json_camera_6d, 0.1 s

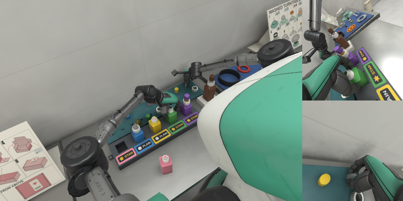R 213 -100 1069, 7 64 77, 0 -77 64, 14, tips 15 33 124, 23 62 125, 6 63 125, -10 40 65, -21 39 59. L 94 58 853, 10 66 74, -85 44 -28, 39, tips 15 -19 124, 24 -73 125, 6 -73 125, -10 -43 56, -22 -42 51. Base. Camera 776, -10 -66 -74
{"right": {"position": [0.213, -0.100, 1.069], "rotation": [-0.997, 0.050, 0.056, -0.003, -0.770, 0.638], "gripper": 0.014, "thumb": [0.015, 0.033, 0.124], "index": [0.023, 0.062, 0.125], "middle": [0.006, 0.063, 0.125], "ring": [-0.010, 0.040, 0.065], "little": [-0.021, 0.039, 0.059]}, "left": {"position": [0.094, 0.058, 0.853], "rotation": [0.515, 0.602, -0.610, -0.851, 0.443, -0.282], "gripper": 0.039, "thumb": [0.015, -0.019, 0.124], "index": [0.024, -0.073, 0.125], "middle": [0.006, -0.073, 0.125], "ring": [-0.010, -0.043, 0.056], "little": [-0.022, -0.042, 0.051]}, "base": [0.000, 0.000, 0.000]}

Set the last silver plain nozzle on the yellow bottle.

{"right": {"position": [0.214, -0.099, 1.070], "rotation": [-0.997, 0.050, 0.056, -0.003, -0.770, 0.638], "gripper": 0.000, "thumb": [0.016, 0.049, 0.119], "index": [0.022, 0.054, 0.123], "middle": [0.005, 0.055, 0.122], "ring": [-0.010, 0.040, 0.063], "little": [-0.020, 0.039, 0.056]}, "left": {"position": [0.095, 0.064, 0.859], "rotation": [0.515, 0.602, -0.610, -0.851, 0.444, -0.281], "gripper": 0.037, "thumb": [0.015, -0.018, 0.124], "index": [0.024, -0.074, 0.125], "middle": [0.006, -0.074, 0.125], "ring": [-0.010, -0.043, 0.056], "little": [-0.022, -0.042, 0.051]}, "base": [0.000, 0.000, 0.000]}
